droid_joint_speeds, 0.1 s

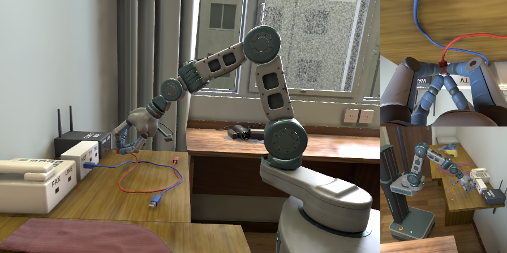R joints 31 -39 12 114 -8 14 -53, 698 38 71, 61 23 -76, 24 86 46, 11, tips 0 -20 154, 21 0 155, 0 10 151, -9 0 151. Torso joints 539. Base. Camera 167 639 321, 41 -89 -21, -90 -43 6

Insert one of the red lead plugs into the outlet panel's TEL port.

[-0.11, 0.16, 0.48, -0.47, -0.18, 0.02, -0.20, 1.00, 0.000, 0.000, 0.000, 0.015, 0.005, 0.010, 0.000, 0.019, 0.007, -0.019, 0.000, 0.007, 0.000, 0.000, 0.000, 0.00]
